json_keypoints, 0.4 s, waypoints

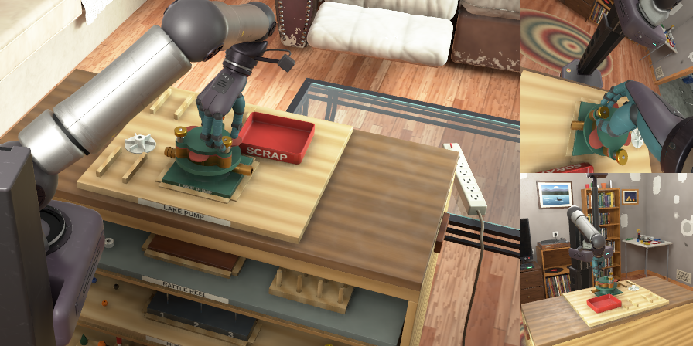R 470 -274 136, 7 -5 -100, -81 59 -9, 30, tips 15 25 124, 24 69 126, 6 69 126, -10 40 64, -22 40 57. Camera -941 -430 1107, 80 5 -60, 9 -100 3
{"arm": {"points": [460.9, -267.5, 255.6, 489.9, -288.6, 138.4, 449.7, -259.4, 133.8], "thumb": [15.5, 24.7, 124.3], "index": [23.8, 69.5, 125.5], "middle": [6.2, 69.5, 125.5], "ring": [-9.8, 40.2, 63.9], "little": [-21.6, 40.2, 56.7]}}

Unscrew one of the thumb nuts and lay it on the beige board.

{"arm": {"points": [459.5, -266.3, 255.0, 488.6, -287.5, 137.8, 448.2, -258.1, 133.2], "thumb": [15.7, 24.3, 124.8], "index": [23.8, 69.6, 125.5], "middle": [6.1, 68.8, 125.5], "ring": [-9.8, 40.0, 65.5], "little": [-21.7, 39.9, 59.0]}}
